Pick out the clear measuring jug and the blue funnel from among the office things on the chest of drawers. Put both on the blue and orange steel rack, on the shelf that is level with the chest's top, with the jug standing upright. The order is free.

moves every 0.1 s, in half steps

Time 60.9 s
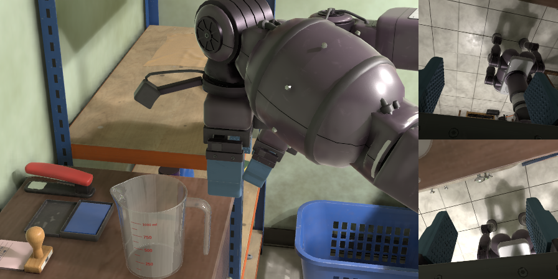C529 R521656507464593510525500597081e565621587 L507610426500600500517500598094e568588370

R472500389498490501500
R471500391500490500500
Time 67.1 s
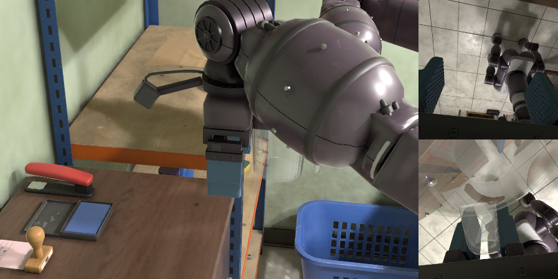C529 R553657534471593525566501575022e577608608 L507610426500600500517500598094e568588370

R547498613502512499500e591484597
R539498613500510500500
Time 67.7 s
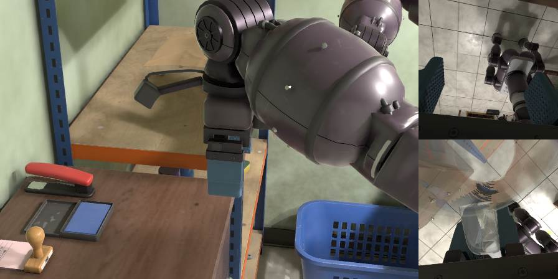C529 R563656569474593526572500570022e611602634 L507610426500600500518500598094e568588370

R506500621
R494502619503500501500
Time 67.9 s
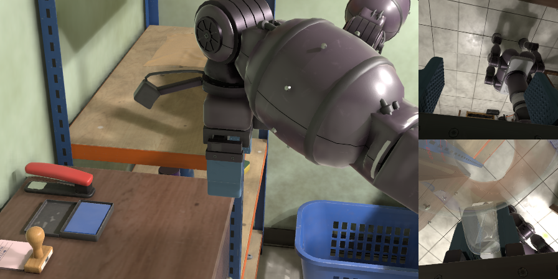C529 R564657581474593526572500570022e624600639 L507610426500600500517500598094e568588369

R476504615503496501500
R459504609503492501500
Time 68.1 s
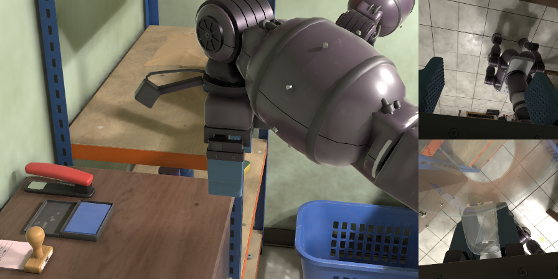C529 R563657590474593526571500570022e634598641 L507609426500600500517500598094e568588370

R438504599503490501500
R421506588503488501500
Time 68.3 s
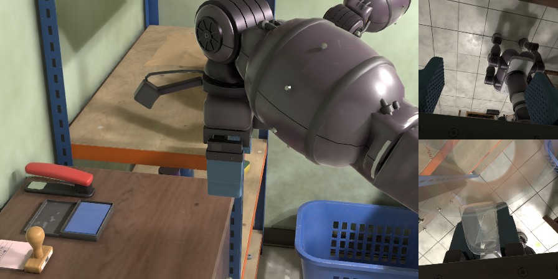C529 R559657601473593526569500573022e637597642 L507610426500600500517500598094e568588369

R404508571501484502500
R395510557501482502500
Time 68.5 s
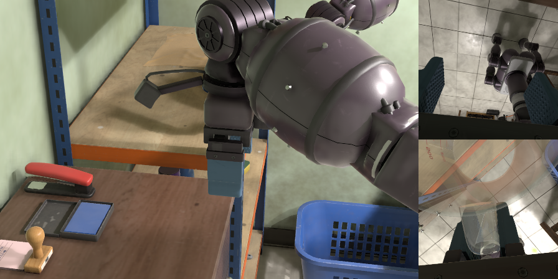C529 R548658611471593524564500577022e635599642 L507610426500600500517500598094e568588370

R389510547501482502500
R392510541503484501500
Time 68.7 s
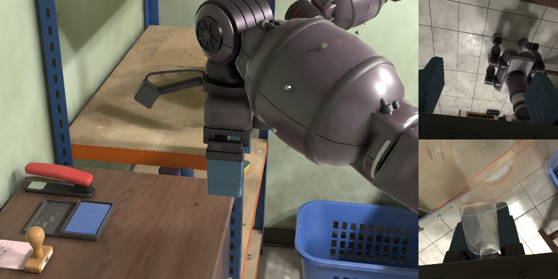C529 R537659617470593522559500581022e629602641 L507610426500600500518500598094e568588370

R404516535503486501500e434522483
R423524528501488502500
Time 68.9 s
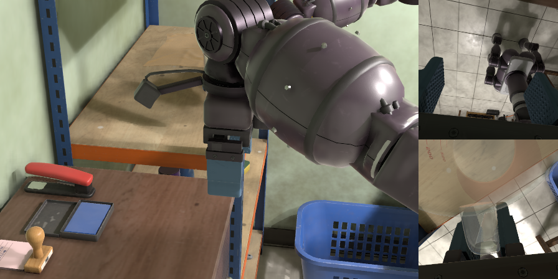C529 R529660620469593521556500583022e622605639 L507610426500600500518500598094e568588370

R450530516501492502500
R476532504
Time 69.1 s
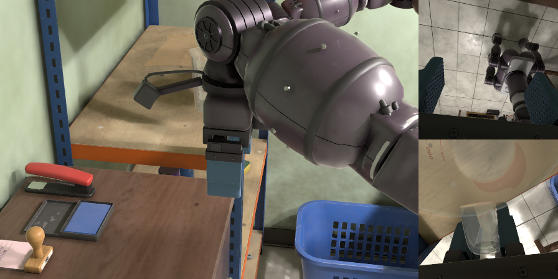C529 R521664623468593519552500585022e618607638 L507610426500600500517500598094e568588370

R493528498501498502500
R499522496
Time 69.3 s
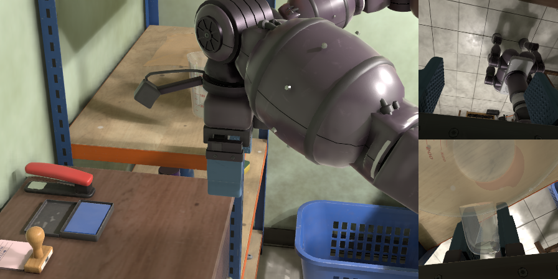C529 R520667624468593520552500586022e617609638 L507610426500600500517500598094e568588369

R499512496
R499504498500500500500
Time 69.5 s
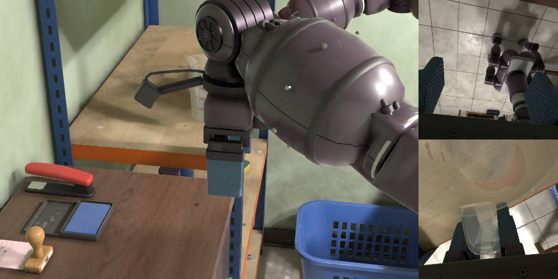C529 R520668623467592519551500586022e617609638 L507610426500600500517500598094e568588369

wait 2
R500504500
R500508500499500498535
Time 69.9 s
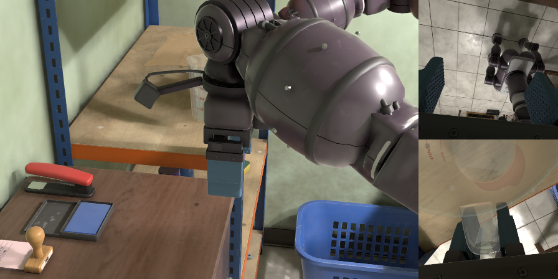C529 R520668623467592519551500586022e617609638 L507610426500600500517500598094e568588370

hold
hold
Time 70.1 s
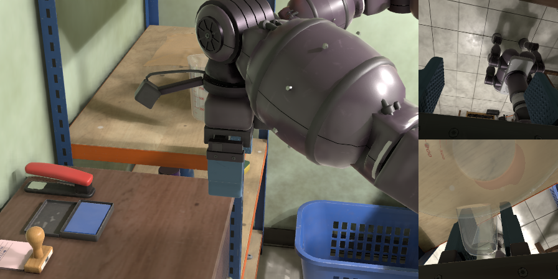C529 R520669623467593519551500586036e616610638 L507610426500600500517500598094e568588370

hold
hold
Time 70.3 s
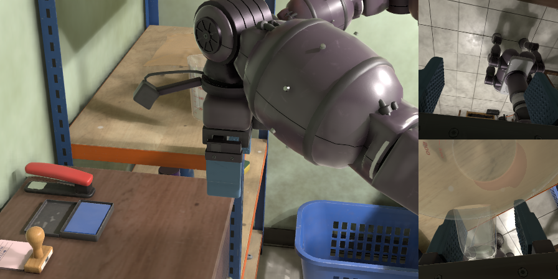C529 R520670623468593519551500586057e616610638 L507610426500600500518500598094e568588370

hold
R501498497500500500504
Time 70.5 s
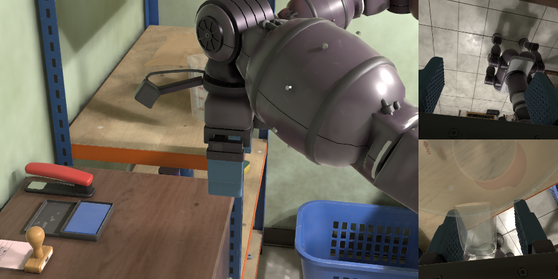C529 R520669623468593519551500586061e616610638 L507609426500600500518500598094e568588370

R509496495
R519492489500500500510
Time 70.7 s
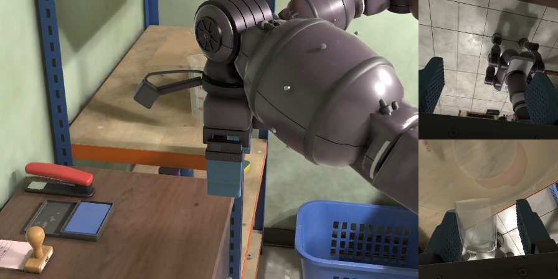C529 R521669623468593519551500586067e617610638 L507610426500600500518500598094e568588370

R537484480
R551478471500500500512
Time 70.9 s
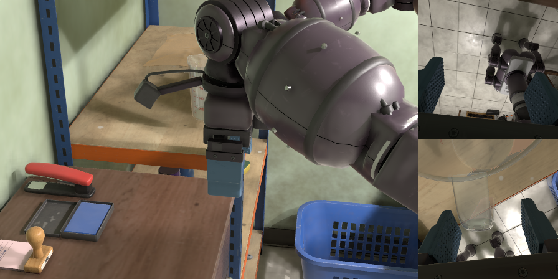C529 R526667620468593519551500586077e619608639 L507610426500600500517500598094e568588370

R566472472
R577470472500500500507
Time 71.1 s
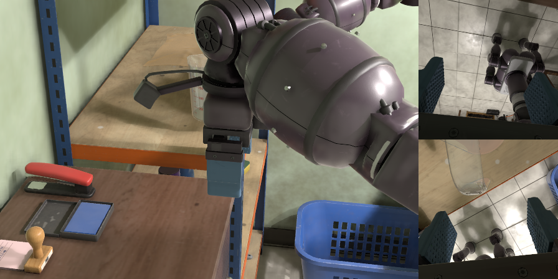C529 R532664617468593520551500586089e624606640 L507610426500600500517500598094e568588370

R578472480
R569476486500500500504
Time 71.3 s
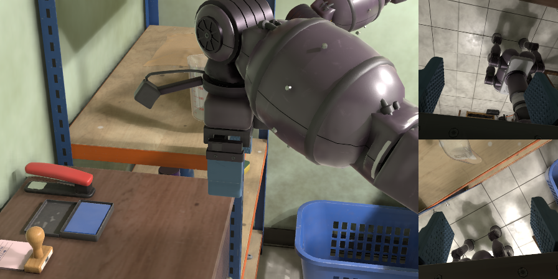C529 R540661615467592520551500586094e630602641 L507610426500600500517500598094e568588370

R550482492
R532488495
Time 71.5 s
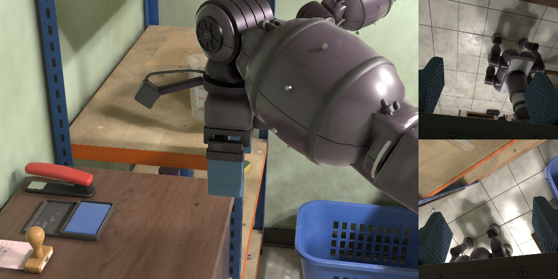C529 R545660614467592520551500586094e635600642 L507610426500600500517500598094e568588369

R516494496
hold
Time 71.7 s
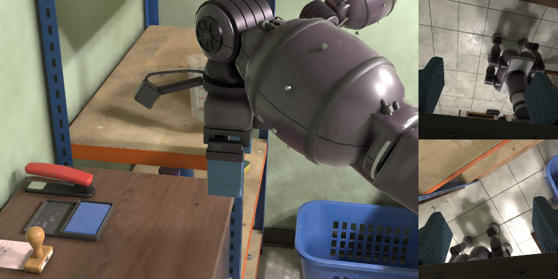C529 R546659614467592520551500586094e637599642 L507610426500600500517500598094e568588370

hold
hold
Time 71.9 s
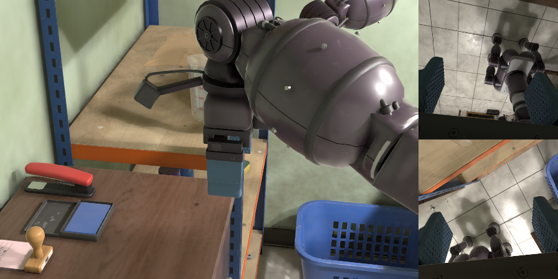C529 R546659614467593520551500586094e637599642 L507610426500600500518500598094e568588370

R500500500
hold
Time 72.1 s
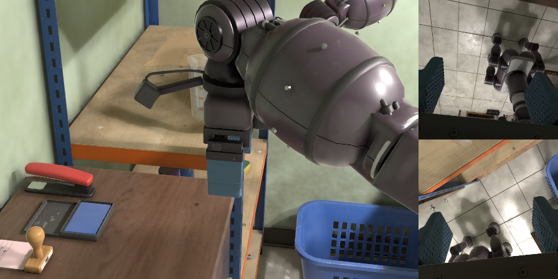C529 R546659614467593520551500586094e637599642 L507610426500600500518500598094e568588370

hold
hold
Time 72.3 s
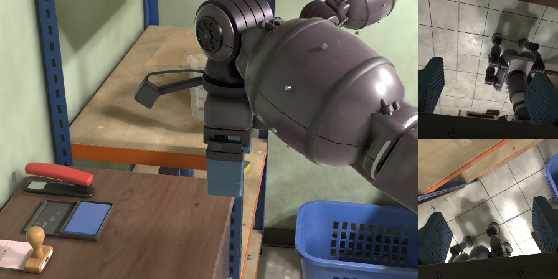C529 R546659614467593520551500586094e637599642 L507610426500600500518500598094e568588370

hold
hold
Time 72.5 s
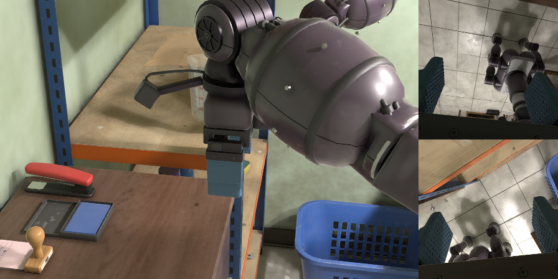C529 R546659614467593520551500586094e637599642 L507610426500600500518500598094e568588370

done
